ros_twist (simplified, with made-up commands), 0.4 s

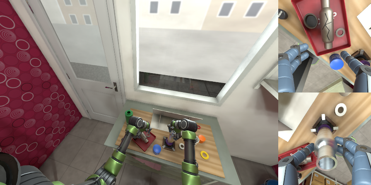R 518 -234 198, -2 -1 -100, -83 -56 2, 43, tips 0 -29 144, 12 30 146, -12 31 146. L 519 -3 164, 0 0 -100, 47 -88 0, 75, tips 0 47 146, 12 -45 147, -12 -45 147. Base. Camera 118 6 982, 75 6 -66, 8 -100 0

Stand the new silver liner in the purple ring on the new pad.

right_twist: {linear: {x: 0.000, y: -0.001, z: -0.023}, angular: {x: 0.00, y: 0.00, z: 0.00}}
right_gripper: {position: 0.029}
right_thumb: {thumb_x: 0.000, thumb_y: 0.000, thumb_z: 0.000}
right_index: {index_x: 0.000, index_y: 0.000, index_z: 0.000}
right_middle: {middle_x: 0.000, middle_y: 0.000, middle_z: 0.000}
left_twist: {linear: {x: 0.000, y: 0.000, z: 0.000}, angular: {x: 0.00, y: 0.00, z: 0.00}}
left_gripper: {position: 0.076}
left_thumb: {thumb_x: 0.000, thumb_y: 0.000, thumb_z: 0.000}
left_index: {index_x: 0.000, index_y: 0.000, index_z: 0.000}
left_middle: {middle_x: 0.000, middle_y: 0.000, middle_z: 0.000}
cmd_vel: {linear: {x: 0.000, y: 0.000}, angular: {z: 0.000}}
